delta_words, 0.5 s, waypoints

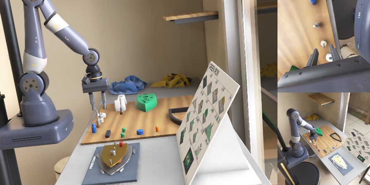R -225 390 1533, 0 100 1, -100 0 3, 38. Base. Camera 1269, -3 22 97, 99 12 0

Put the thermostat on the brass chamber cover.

R down 56 near 1
